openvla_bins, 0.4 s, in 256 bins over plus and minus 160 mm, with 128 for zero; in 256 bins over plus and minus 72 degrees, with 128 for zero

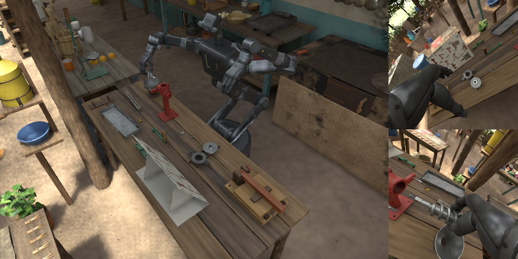R -318 -396 1866, 16 82 55, -81 43 -41, 20, tips 15 31 124, 24 66 125, 6 65 124, -10 43 56, -22 42 51. L 191 -222 1382, 5 74 67, 81 -42 41, 96, tips 15 12 123, 21 -106 124, 4 -106 125, -13 -107 122, -28 -104 102. Base. Camera 1171, -5 -74 -67

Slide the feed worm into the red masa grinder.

131 157 119 128 128 128 14 128 128 128 128 128 128 128 129 128 128 128 128 128 128 128 128 128 128 128 128 128 255 128 128 128 128 128 128 128 128 128 128 128 128 128 128 128 128 128 128
